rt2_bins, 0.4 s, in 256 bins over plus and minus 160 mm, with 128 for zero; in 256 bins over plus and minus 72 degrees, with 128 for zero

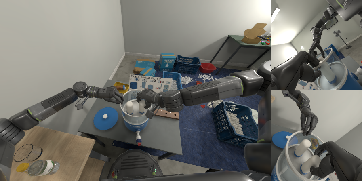R 397 -68 237, 17 12 -98, 79 58 21, 40, tips 15 17 125, 24 70 126, 7 73 125, -10 40 66, -21 39 59. L 407 62 246, -7 -64 -77, 8 76 -64, 2, tips 15 -37 124, 24 -54 125, 6 -53 125, -10 -43 56, -22 -42 51. Base. Head -4 46. Camera 99 -5 700, 65 -5 -75, -7 -100 0

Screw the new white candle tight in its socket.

0 129 128 128 128 129 64 200 130 149 123 127 121 126 128 119 126 128 128 126 128 128 125 128 128 128 128 128 128 255 128 128 128 128 128 128 128 128 128 128 128 128 128 128 128 128 128 128 128 128
